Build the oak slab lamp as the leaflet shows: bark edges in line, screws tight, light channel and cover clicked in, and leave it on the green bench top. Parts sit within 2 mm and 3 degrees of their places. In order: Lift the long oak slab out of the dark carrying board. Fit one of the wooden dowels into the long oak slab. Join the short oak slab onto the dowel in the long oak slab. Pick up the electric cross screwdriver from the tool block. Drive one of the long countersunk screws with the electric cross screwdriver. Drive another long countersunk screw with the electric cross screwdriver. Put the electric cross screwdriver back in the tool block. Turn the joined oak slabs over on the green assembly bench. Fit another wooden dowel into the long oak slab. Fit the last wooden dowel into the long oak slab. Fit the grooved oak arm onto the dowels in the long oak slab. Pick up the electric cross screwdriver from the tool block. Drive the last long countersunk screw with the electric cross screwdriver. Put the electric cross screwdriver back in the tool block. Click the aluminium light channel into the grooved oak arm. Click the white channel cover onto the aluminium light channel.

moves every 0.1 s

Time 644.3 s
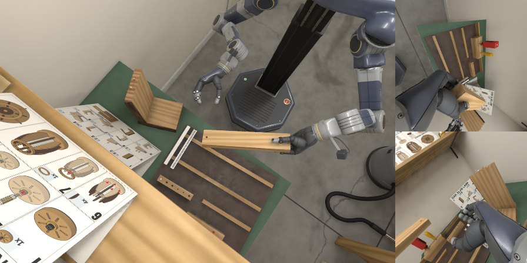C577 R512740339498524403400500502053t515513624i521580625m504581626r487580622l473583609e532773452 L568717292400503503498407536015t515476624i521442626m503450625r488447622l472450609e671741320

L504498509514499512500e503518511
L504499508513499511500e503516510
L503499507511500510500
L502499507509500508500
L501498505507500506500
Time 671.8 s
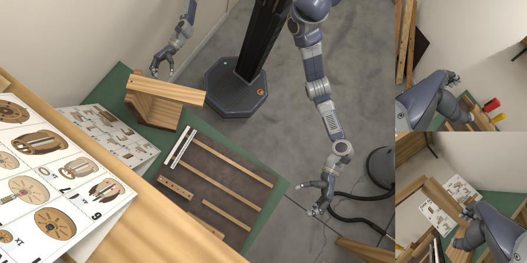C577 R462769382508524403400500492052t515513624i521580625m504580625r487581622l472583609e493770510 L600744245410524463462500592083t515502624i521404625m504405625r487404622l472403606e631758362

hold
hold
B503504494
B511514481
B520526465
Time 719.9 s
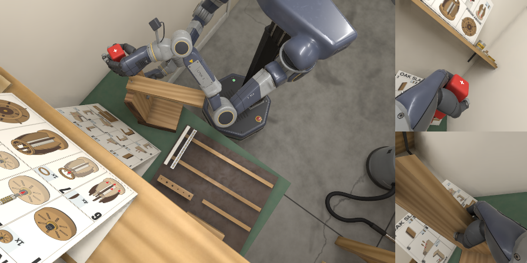C577 R439775359478524406403499523022t515527624i519564625m505564625r488564621l472563609e508777471 L430683356411524540541503591008t520471622i522442623m504454622r487448620l473430609e525729325

hold
hold
hold
hold
hold
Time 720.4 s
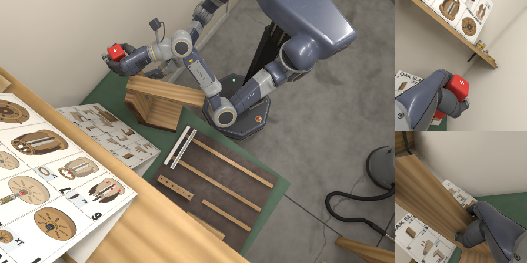C577 R439775359478524406403499523022t515527624i519564625m505564625r488564621l472563609e508777471 L430683356411524540541503591008t520471622i522442623m504454622r487448620l473430609e525729325

hold
hold
hold
hold
hold
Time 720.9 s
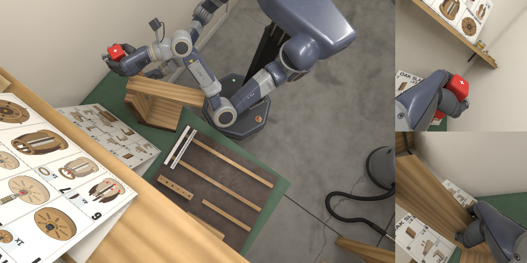C577 R439775359478524406403499523022t515527624i519564625m505564625r488564621l472563609e508777471 L430683356411524540541503591008t520471622i522442623m504454622r487448620l473430609e525729325

hold
hold
hold
hold
hold
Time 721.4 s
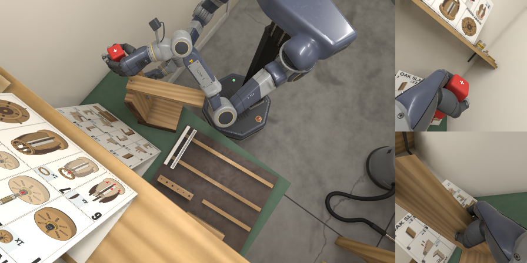C577 R439775359478524406403499523022t515527624i519564625m505564625r488564621l472563609e508777471 L430683356411524540541503591008t520471622i522442623m504454622r487448620l473430609e525729325

hold
hold
hold
hold
hold
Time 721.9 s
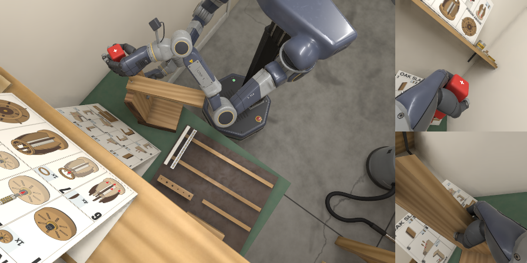C577 R439775359478524406403499523022t515527624i519564625m505564625r488564621l472563609e508777471 L430683356411524540541503591008t520471622i522442623m504454622r487448620l473430609e525729325

hold
hold
hold
hold
hold
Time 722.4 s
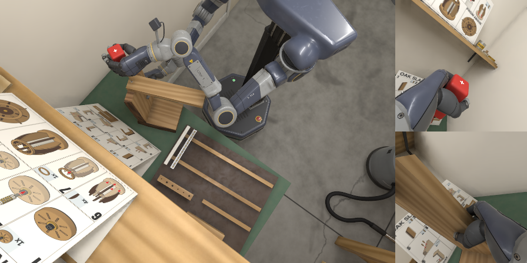C577 R439775359478524406403499523022t515527624i519564625m505564625r488564621l472563609e508777471 L430683356411524540541503591008t520471622i522442623m504454622r487448620l473430609e525729325

hold
hold
hold
hold
hold
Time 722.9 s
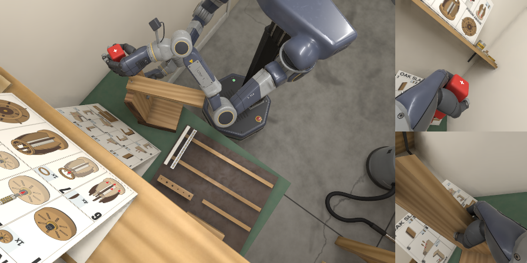C577 R439775359478524406403499523022t515527624i519564625m505564625r488564621l472563609e508777471 L430683356411524540541503591008t520471622i522442623m504454622r487448620l473430609e525729325

hold
hold
hold
hold
L497516501
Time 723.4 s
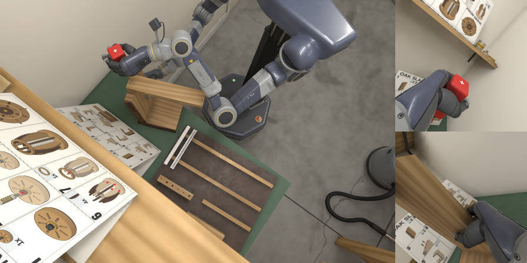C577 R439775359478524406403499523022t515527624i519564625m505564625r488564621l472563609e508777471 L430683356411524540541503591008t520471622i522442623m504454622r487448620l473430609e525729325

L497518501
L497519502e507512496
L497521502
Rt505533487i501483494m500489495r499496499 L496522502
L496523501
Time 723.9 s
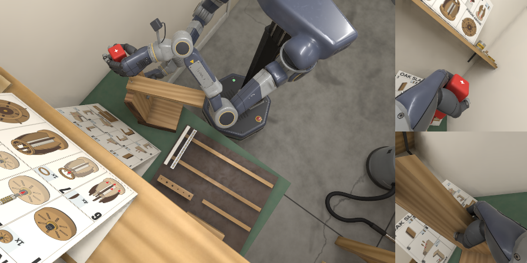C577 R439775359478524406403499523022t515527624i520564625m505564625r488564622l472563609e508776471 L431683356411524539541504591008t521471622i522442623m504454622r487448620l473430609e525729324

L495523501
hold
Lt497476492m500501499
hold
L495522502
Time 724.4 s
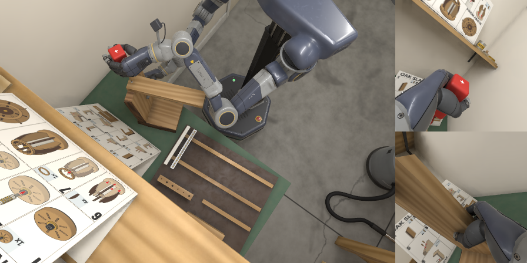C577 R439775359478524406403499523022t515527624i521564625m505564625r487564622l472563609e508776470 L431683356411524539541504591008t522471622i522442623m504454622r487448620l473430609e526730324

hold
hold
hold
hold
hold
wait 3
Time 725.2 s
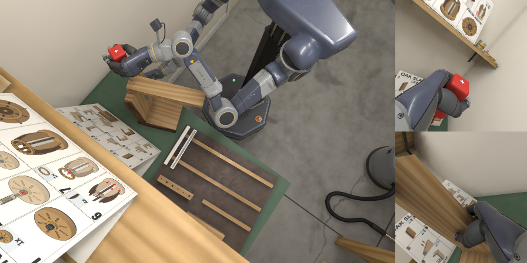C577 R439775359478524406403499523022t515527624i521564625m505564625r487564622l472563609e507776471 L431684356411524539541504591007t523470622i522442623m504454621r487447621l473430609e525730324

hold
hold
hold
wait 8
L496519502
L499507501502501499500
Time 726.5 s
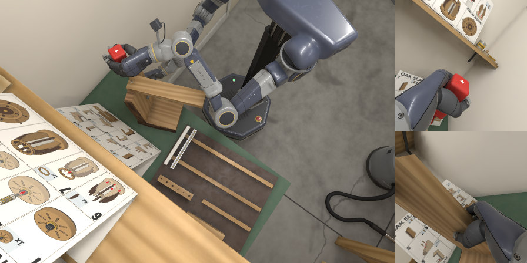C577 R439775359478524406403499523022t515527624i521564625m505564625r487564622l472563609e507776471 L431684356411524539541503591007t523470622i522442623m504454621r487447621l473430609e525730324

L501495500500500500500
L502487500
L504481499
L505479499e498488498
Rm500490496r501495498 L505480497t501476493i499510497r501501500e498485497
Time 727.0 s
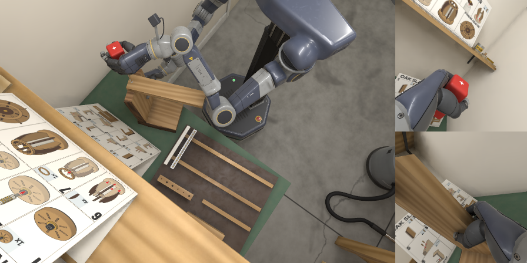C577 R439775359478524406403500523022t516527624i521563625m505564625r487564622l472563609e508777471 L431677356411524539541503591008t519470622i521442623m504453622r487448620l472430609e524725324

L506486489e502493494
L509493481e507499489
L514501471t502476492l501502500e513507484
L518508462499499499500e519515480
L520513457499498499500e524519478
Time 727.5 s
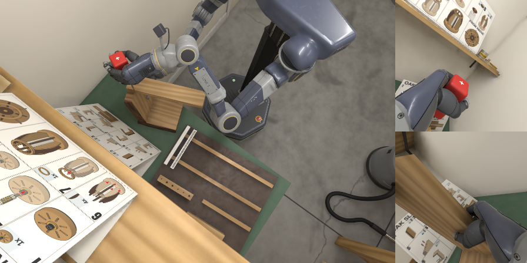C577 R439775359478524405403500523022t516526624i521563625m504564625r488564621l472563609e508777471 L436676343411525538540504591008t519470622i521442623m504453622r488447621l472429609e529726317

L521515455e527522479
L521516454500499500500t503477493e529523481
L521517454500498499500e530520482
L521517455499498499500e530519485
L521516455499498499500e528519489
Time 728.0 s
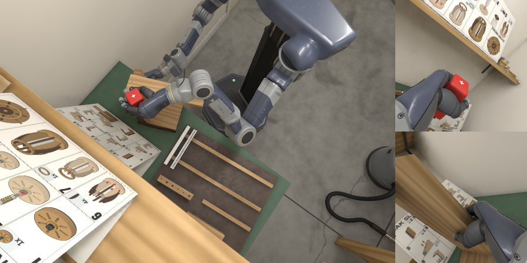C577 R439775359478524406403499523022t515527624i521563625m504564625r488564621l472563609e508777471 L447685318410525535537504593008t521470622i521442623m504453622r488447621l472430609e545738308

L522517455500497499500e528519491
L522517456501497499500e528518493
L522518457501497500500e528517495
L521517459500497500500e525515497
L514510475500498499500e515508498
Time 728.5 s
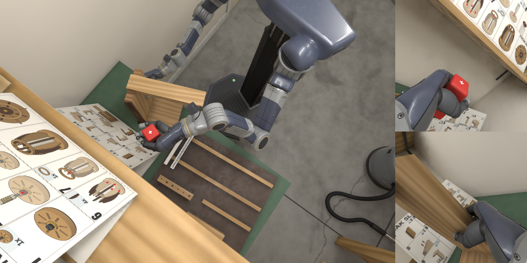C577 R439775359478524406403499523022t515527624i521563625m504564625r488564621l472563609e508777471 L458695294408525531532503595008t521470622i521442623m504453622r488447621l472430609e560747305

Lt503477493
hold
hold
hold
hold
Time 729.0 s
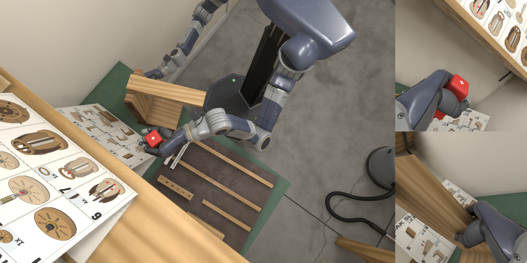C577 R439775359478524406403499523022t515527624i521563625m504564625r488564621l472563609e508777471 L459696292408526530532502595008t522470622i521442623m504453622r488447621l472430609e561748304

hold
Rr500496499l502498500
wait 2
L510507483500499500500
L520516464501497500500
L525520454501496500500
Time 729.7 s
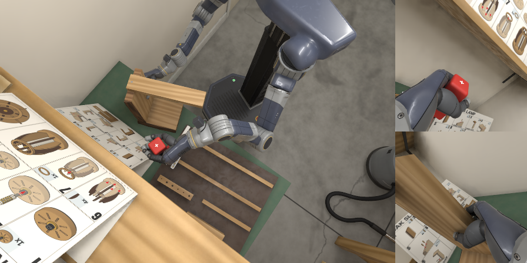C577 R439775359478524406403500523022t515527624i521563625m504564625r487564621l473563609e508777471 L463699284408525528530502595008t522470622i521442623m504453622r488448621l472430609e565751305

L525519456501496499500e521510501
Rl500498499 L524519458501495499500e520508500
L524519459501495500500e518508501
L524520459502495500500e516507502
L524520459501494499500e514505502
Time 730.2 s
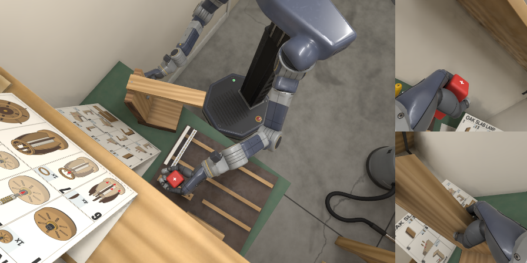C577 R439775359478524406403500523022t515527624i521563625m504564625r487564621l473563609e508777471 L476710260405525521522499598008t522470622i521442623m504453622r488448621l472430609e575756306

L524521459501494499500t503477492r499500500e512504502
L524520459501494499500e510503501
L524520459500494500500e509502500
L524520460500493500500e508501500
L524520460500493499500e507499499
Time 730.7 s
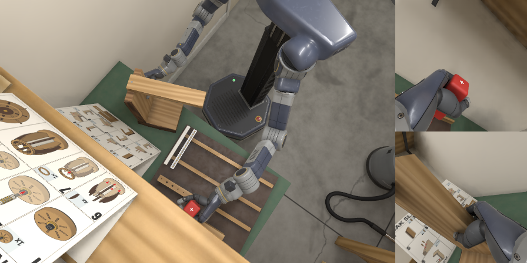C577 R439775359478524406403500523022t515527624i521563625m504564625r487564621l473563609e508777471 L489723236404525511510498599007t523469621i521441623m504453622r487447621l472430609e581757307

L523520460499494499500e505497497
L523521459499493499500e503495496
L522520460499493500500e502494495
L521519462499494500500t502478494m501502499r500501500l502502499
L520520465499494499500
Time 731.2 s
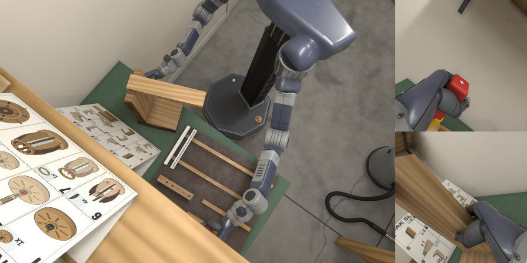C577 R439775359478524406403499523022t515527624i521563625m504564625r487564621l473563609e508777471 L501735213403525499499499600007t523470621i521441623m504454622r487447621l472430609e583755304

L515520473499495499500
L510520482499496500500
L506518491
L503514497
L501509501
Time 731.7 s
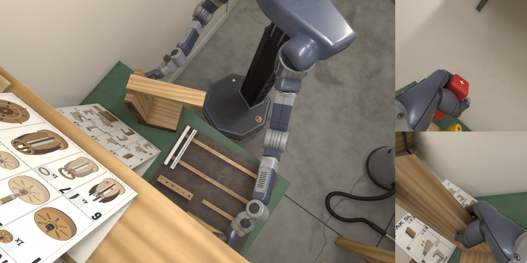C577 R439775359478524406403499523022t515527624i521563625m504564625r487564621l473563609e508777471 L506746204403525494494500600008t523471622i521441623m505454621r487448621l473431609e581754304

Rl499498500 L501505502r500501500l501500500
L501502502
hold
hold
Rl500497499
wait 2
L500497502
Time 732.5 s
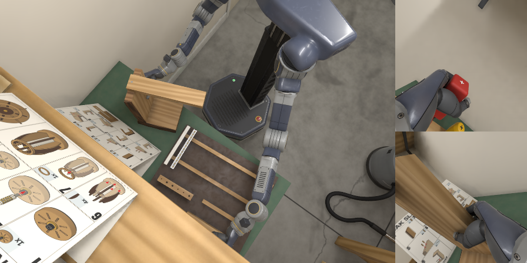C577 R439775359478524406403499523022t515527624i521563625m504564625r487564621l472563609e508777471 L506748204403525494494500600008t523471622i521441623m505454621r487447621l473431609e581755305

hold
L500497502
hold
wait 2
L502500501
L502501500
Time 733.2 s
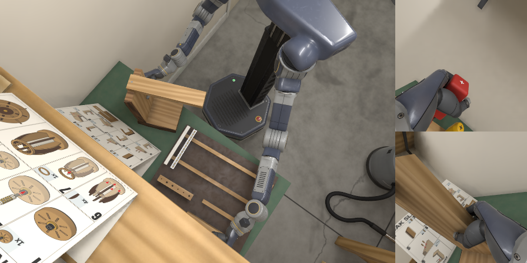C577 R439775359478524406403499523022t515527624i521563625m504564625r487564621l472563609e508777471 L506748204403525494494500600008t523471622i521441623m505454621r487447621l473431609e581755304

L503503499
Rt504534487l501497500 L503503499
L503505499t501476492r501502499l502500500
L502505500
L501504501
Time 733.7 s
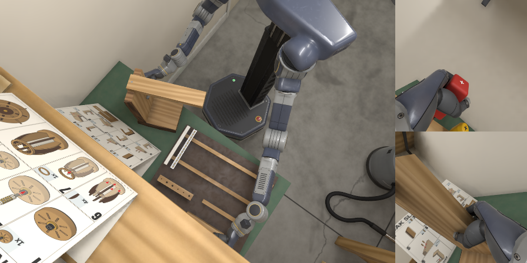C577 R439775359478524406403499523022t515527624i521563625m504564625r487564621l472563609e508777471 L507751202403525494494500600007t522470622i521441623m505454621r488448621l473430609e581755304

L501503502
L501501502
hold
hold
L500502503499500499500
